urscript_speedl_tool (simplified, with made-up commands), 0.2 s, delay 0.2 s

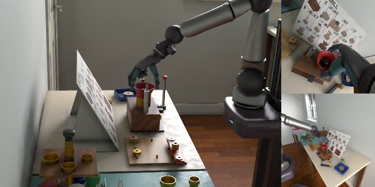R 43 638 1774, 2 100 -2, -99 1 -13, 85, tips 15 -2 124, 24 98 125, 6 97 125, -10 42 57, -21 42 52. Base. Camera 801, 1 35 94, 100 -4 0

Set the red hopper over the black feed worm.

speedl(in_tool([0.000, 0.000, 0.000, 0.00, 0.00, 0.00]), a=5)
rq_move(35)
set_thumb([-0.001, -0.013, -0.002])
set_index([0.003, 0.014, -0.002])
set_middle([0.000, 0.012, 0.000])
set_ring([0.000, 0.000, 0.000])
set_little([-0.003, -0.005, 0.007])
set_base([0.000, 0.000, 0.00])
